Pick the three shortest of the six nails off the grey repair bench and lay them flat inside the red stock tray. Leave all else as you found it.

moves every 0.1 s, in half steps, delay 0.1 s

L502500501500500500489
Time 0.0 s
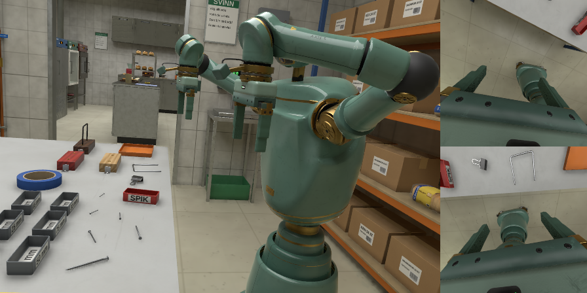C513 R477539533500600500467500595110e481492605 L522535423500600499468501595110e591492408

R502498501 L488506504500496500500
L469516509500488500477e469502500
L444530514500476500500e443508500
L423542521500468500478e425514503
L409552526500462500500e409516509
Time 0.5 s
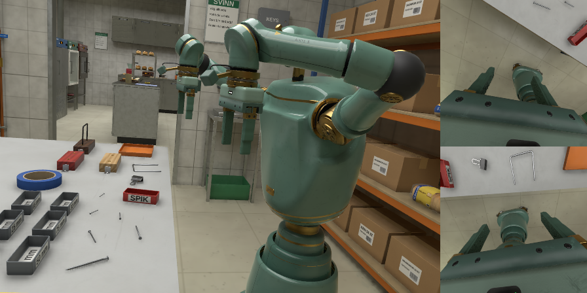C513 R477538533500600500467500595110e482492605 L511541425501600499454501589056e580493409

L403554527502460501479
L403552527501462503500
R502500501 L406550526501462503493
L403552527501460503500
L403552527501460503500
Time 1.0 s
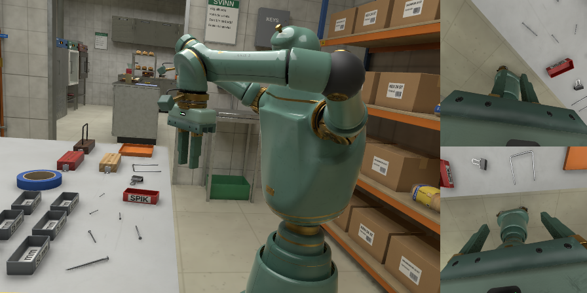C513 R477539533500600500467500595110e481492605 L486555432501600500426501568028e556495416

L403552527499460502500
L406552526499462502500e415542553
L414546524501466503500
L426540520501470503500
L443528516500476504500
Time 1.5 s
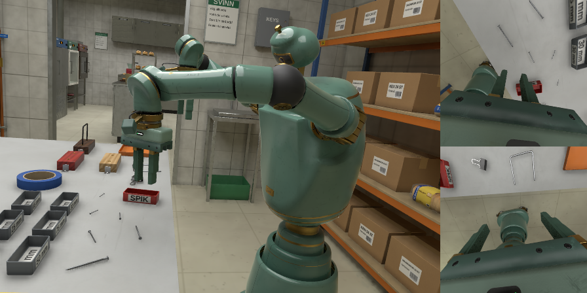C513 R477539533500600500467500595110e481492605 L463567437502600501409501541028e534504430

L459520512498482503500e467534531
L477512507499490502500
hold
hold
hold
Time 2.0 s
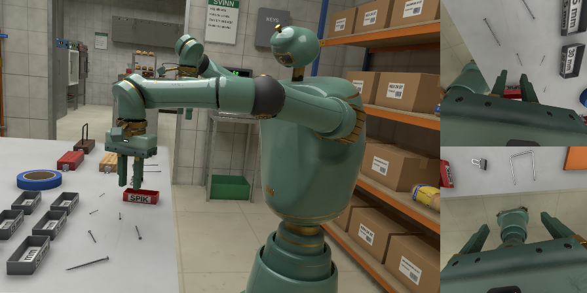C513 R477539533500600500467500595110e481492605 L457571439501600500406500533028e529509435

hold
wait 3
L502496501
R502498501
Re500502500 L501496498e500502496
R502496501 Le501504494
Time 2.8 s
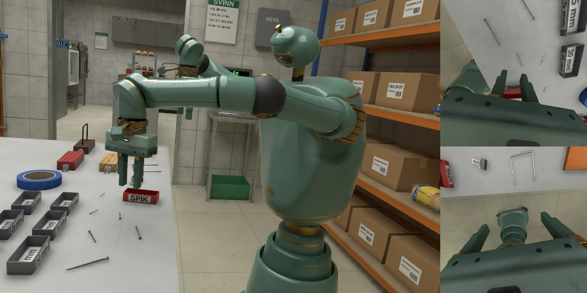C513 R477538533500600500467500595110e482492605 L457570439500600500406500533028e529509435

Re498508499 L500498500e501504494
Re497510498 Le501506491
Re497514498 L503496502e500510488
Re497514498 Le501512487
R503496499e497514498 Le500512488
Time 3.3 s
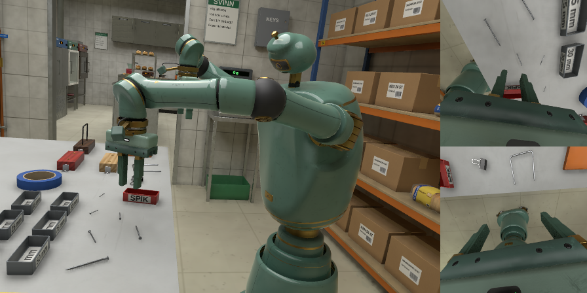C513 R477538533500600500468500595110e481495604 L457570439500600500406500533028e529511432

Re496518495 L502496501e500514488
Re496518495 Le499516487
Re496520495 Le499518487
Re496520495 Le499518487
Re496522495 L502498501500500500500e497520489
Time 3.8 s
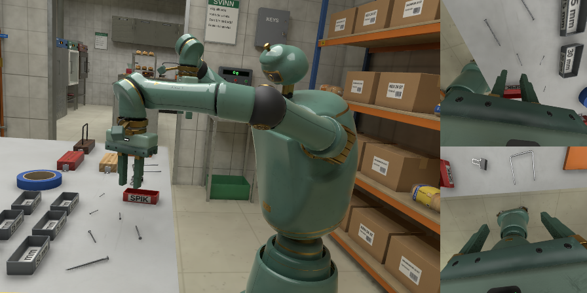C513 R477538533500600500467500595110e480500603 L457570439500600500406500533028e529516429

Re499520494 Le497518489
Re499520494 Le496520491
R504500500e499520494 Le496520491
Re499520494 Le497518493
Re500520493 Le497520493
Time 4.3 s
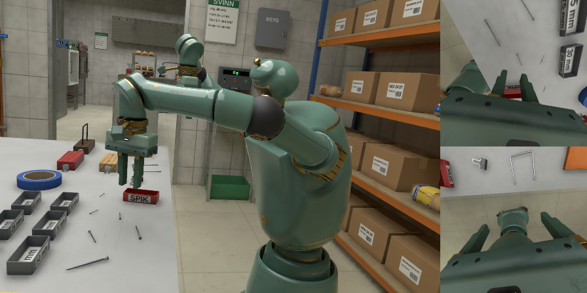C513 R477538533500600500468500595110e479505602 L457570439500600500406500533028e528521426

Re500520493 Le495522492
Re501520494 Le497522493
R502500501e501520494 L502498501e496520495
Re501518494 Le495520497
Re501514494 L502500501e497516498
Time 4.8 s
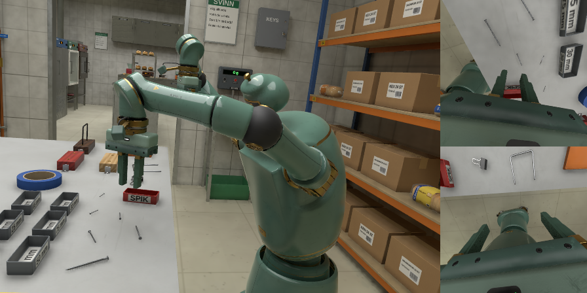C513 R477538533500600500468500595110e479511600 L457570439500600500405500533028e527526425

Re503512495 Le497512498
Re502512497 Le496512500
R500502500 L500502500
Re501506498 Le497506501
hold
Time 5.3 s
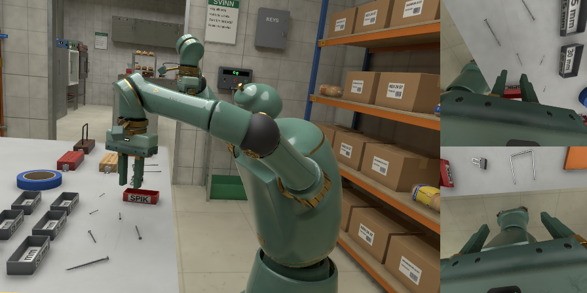C513 R477538533500600500468500595110e480513599 L457570439500600500405500532028e527529424

hold
hold
hold
L484508499e482514506
L464516497e461530513
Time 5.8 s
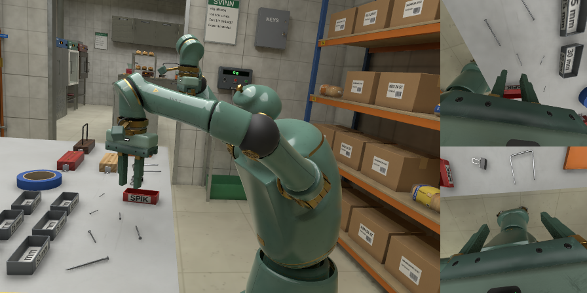C513 R477538533500600500468500595110e480513599 L457570439500600500405500533028e525530425

L442528495e444538529
L429536493500502500500e432548540
L435540495e437552544
L447540495e449546541
L464530497e467530531
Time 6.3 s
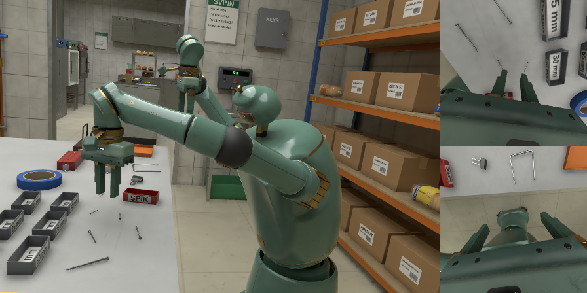C513 R477538533500600500468500595110e480513599 L441579437501600501406501533028e510541435

L478522498e478524520
L488510500e489514510
hold
hold
hold
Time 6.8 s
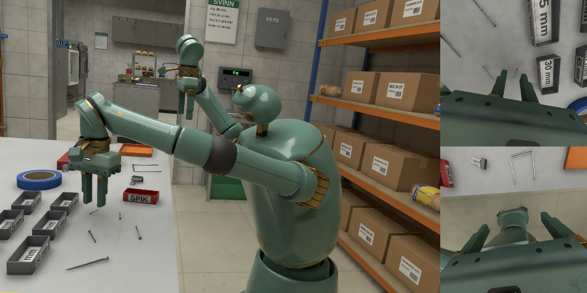C513 R477539533500600500468500595110e480513599 L437582437500600500406500533028e507545438

L500500500500500500487
L500504500
L499508502500498500500
L496508502
L496508502
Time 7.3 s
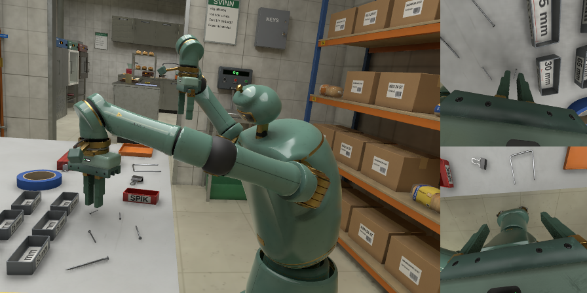C513 R477539533500600500468500595110e480513599 L437584437500600500405500533015e506545438

L496510502499498502500
L496510502
L499510502
L501508503
L501508498
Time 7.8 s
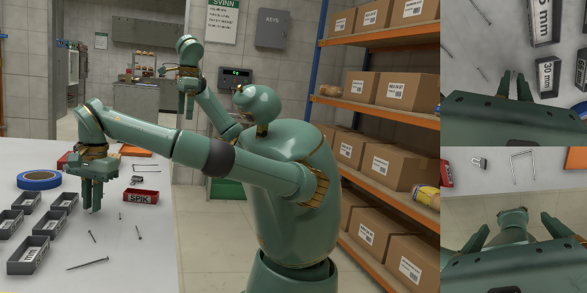C513 R477539533500600500468500595110e480513599 L435587437500600499405500532015e506547438

L500506496
L500506496
L499506497
L501506498
L501504498
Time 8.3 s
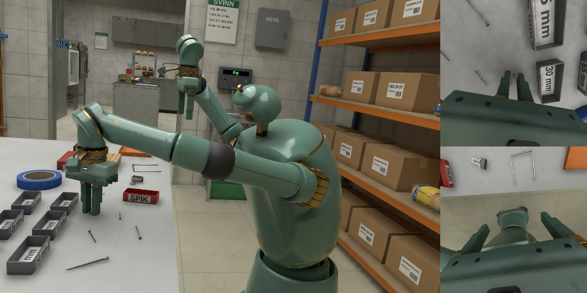C513 R477539533500600500468500595110e480513599 L435589436500600499405500532015e506548437

L502498501
hold
hold
hold
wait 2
L502498501500500500485
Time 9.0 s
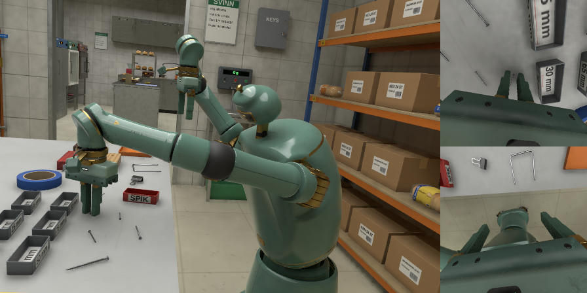C513 R477539533500600500468500595110e480513599 L435589436500600499405500532015e506548437

hold
hold
hold
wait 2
L502482501500504500500
L505464503500512500500
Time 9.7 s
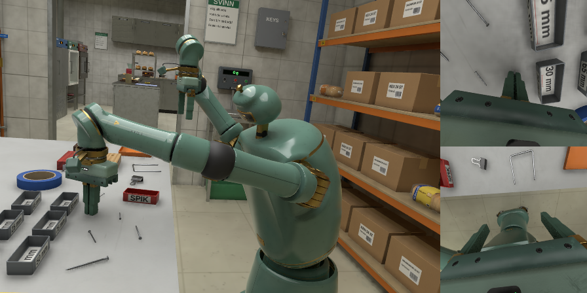C513 R477539533500600500468500595110e480513599 L435588436500600500406500533003e506547438

L517444515500530500500
L530440528500546500500
L545456542500556500500
L556480554500558500500
L562494560501558498500
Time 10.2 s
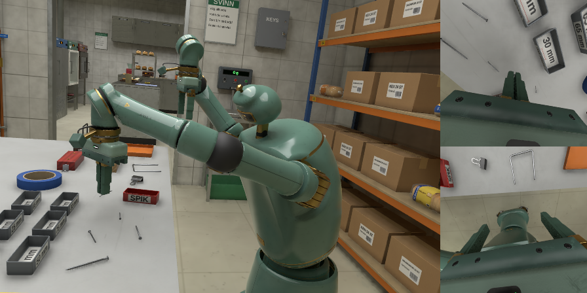C513 R477539533500600500468500595110e480513599 L443577445499600499426500567003e512542432

L563500561501556498500
L564502564501556498500
L563504561501554498500
L553508552502546497500
L541510540501538498500
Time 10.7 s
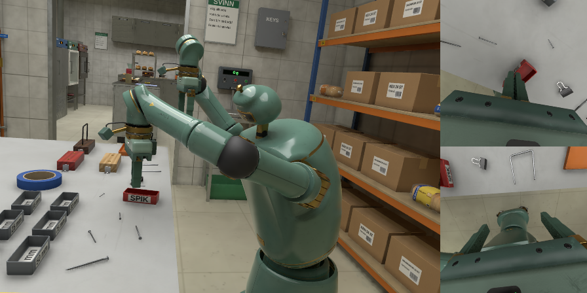C513 R477538533500600500468500595110e480513599 L459577460499600499466500594003e518542424

L528512527501526498500
L519510519501518498500
hold
L503502502
hold
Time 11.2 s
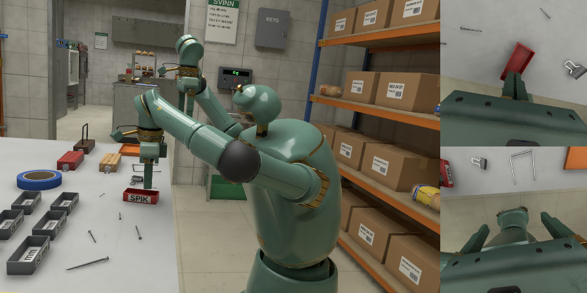C513 R477539533500600500468500595110e480513599 L463580464500600500479500598003e518544423

hold
L502512501502500501500
L503526499
L501532498
L500528500
L502520501
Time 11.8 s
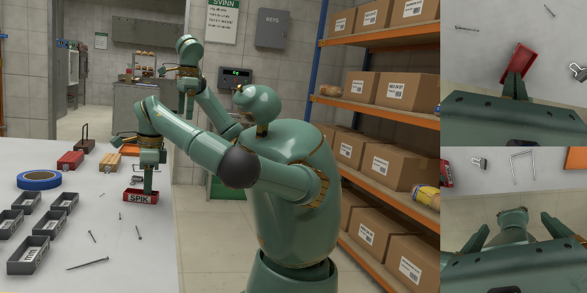C513 R477539533500600500468500595110e480513599 L463585464500600501479499598003e518548421

L502512501
L502506501
L500502500500500500510
L501498498500500500505
hold
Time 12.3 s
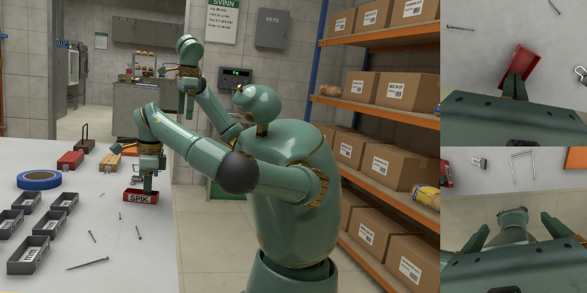C513 R477539533500600500468500595110e480513599 L463588464500600501479499598010e518549421

hold
L502498501
hold
hold
hold
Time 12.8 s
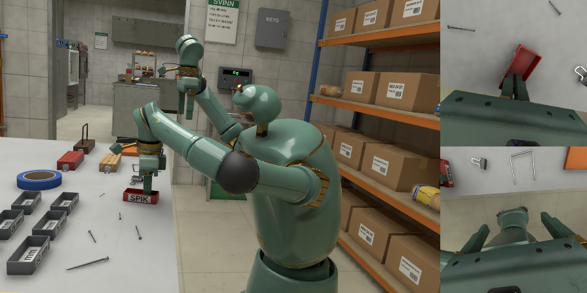C513 R477539533500600500468500595110e480513599 L463588464500600501479499598005e518549421

hold
L502464501499498502500
L499434502499494502500
L481432504500472500500e492452532
L460454508499450497500e479464546
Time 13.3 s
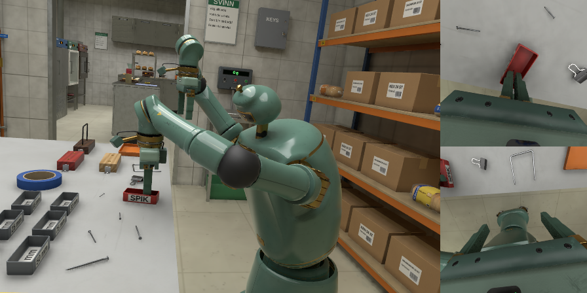C513 R477538533500600500468500595110e480513599 L462579464499600500475499597005e518542424

L441478511498438499500e472474553
L434494511499434502517
L434502511500434500500
L434506511500436500500
L433514510499434502500
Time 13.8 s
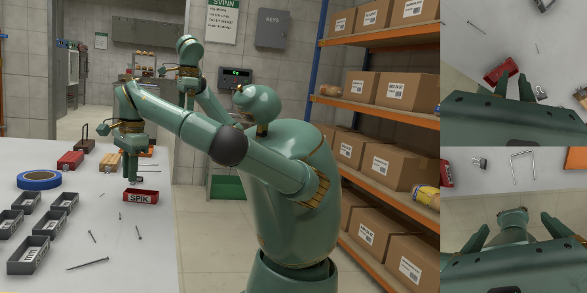C513 R477539533500600501468500595110e480513599 L446575466501600500427500569022e509537440

L437524510499436502500
L451532507499444502500e468530548
L466534505499454502500
L479532503499468502500
L489524503499482502500
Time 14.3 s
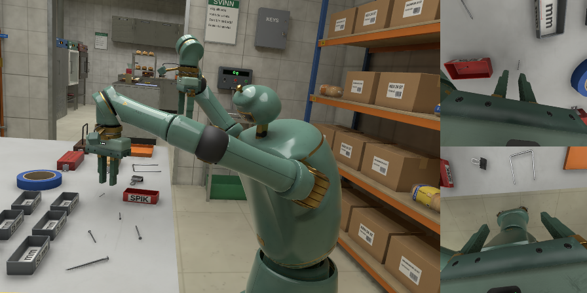C513 R477539533500600500468500595110e480513598 L433582468500600500403500526022e502543452

L496512502499492502500
hold
L500500500500500500500
hold
hold
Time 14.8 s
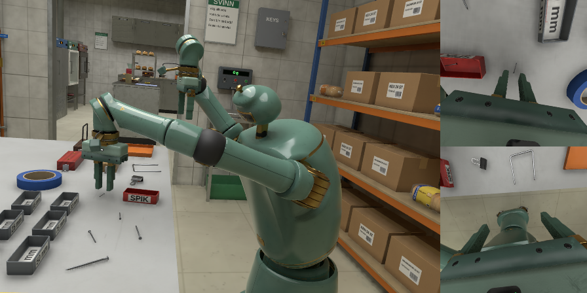C513 R477539533500600500468500595110e480513599 L432585468500600500402500520022e501544452

L503498499500500500493
L501502498
L498506499
L498508499
L499508497
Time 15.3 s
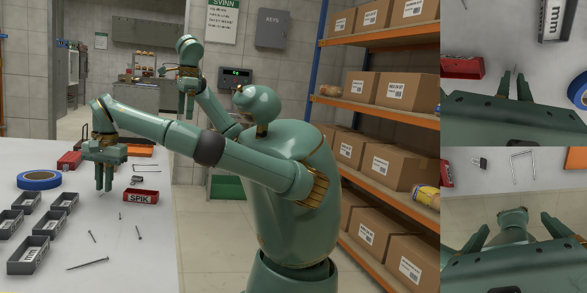C513 R477539533500600500468500595110e480513599 L432586468500600500402500520015e501545452

L501508498
L502508501
L501506498
L502506497
L502506497
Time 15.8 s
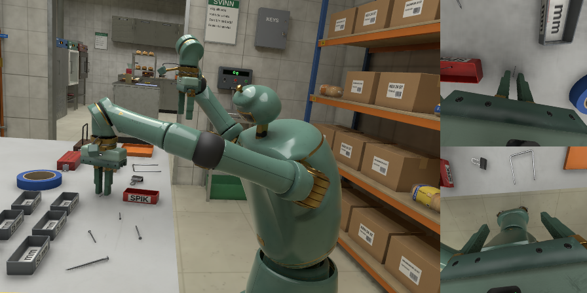C513 R477539533500600500468500595110e480513599 L432588468500600500402500520015e501546451

L501506498
L502498501
hold
hold
hold
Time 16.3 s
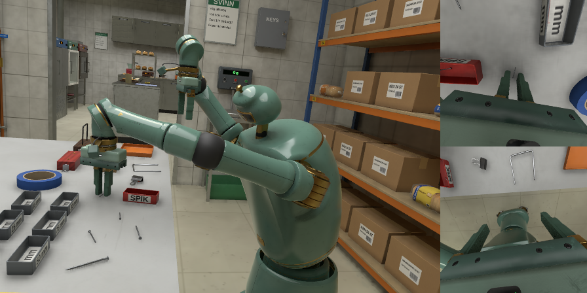C513 R477539533500600500468500595110e480513599 L432589468500600500402500520015e501546451

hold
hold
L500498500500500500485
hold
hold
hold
